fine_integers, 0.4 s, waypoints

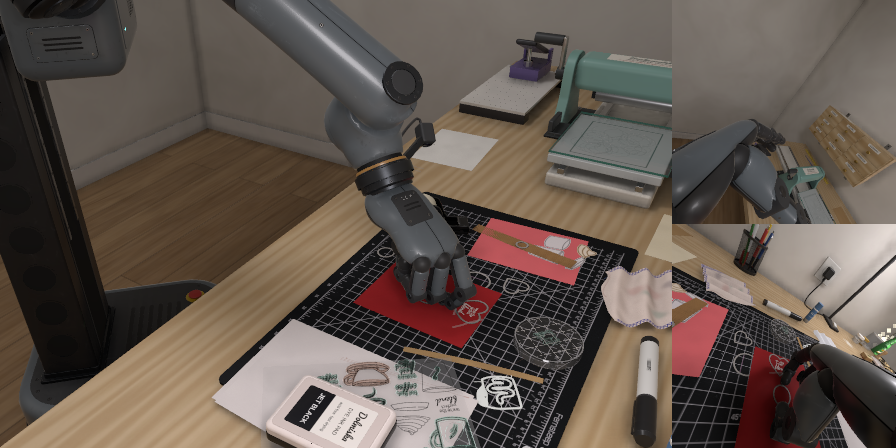R 478 -624 3, 1 -2 -100, 35 -94 2, 12, tips 17 26 108, 26 65 109, 6 45 65, -13 42 58. L 556 -14 399, 51 -79 -34, -81 -57 9, 96, tips 17 13 122, 29 -106 124, 6 -107 125, -18 -107 121. Camera 276 -1144 445, 16 84 -52, 98 -20 -2
47829,-62397,332,30702,5513,105,1242,1738,2629,10756,2563,6544,10934,560,4498,6543,-1344,4197,5820,55588,-1398,39854,19656,-9407,13011,9600,1683,1262,12196,2905,-10595,12350,560,-10686,12460,-1800,-10704,12098

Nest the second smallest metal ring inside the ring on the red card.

47839,-62412,398,30699,5510,104,1672,1739,2373,10756,2563,6792,10929,560,4398,7043,-1344,4097,6220,55585,-1396,39872,19652,-9406,13015,9600,1683,1262,12196,2905,-10594,12350,560,-10686,12460,-1799,-10704,12098
